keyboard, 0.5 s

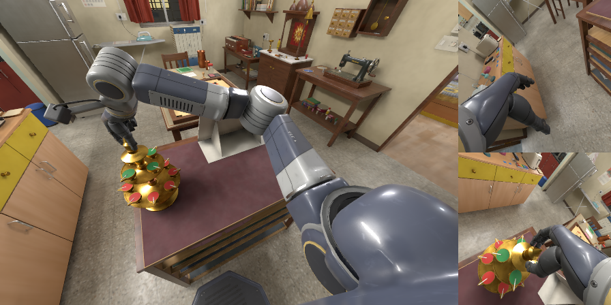R -300 304 342, 0 100 0, -81 0 59, 37, tips 15 21 124, 24 73 125, 6 72 125, -10 41 64, -22 40 58. L -670 461 44, 0 100 0, 50 0 -87, 96, tips 15 12 123, 21 -106 124, 4 -106 125, -13 -107 122, -28 -104 102. Base. Head -25 45. Camera 1444, 0 71 71, 100 0 0

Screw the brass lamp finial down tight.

R> w1 q49 ring 0 -1 1 little 1 0 1
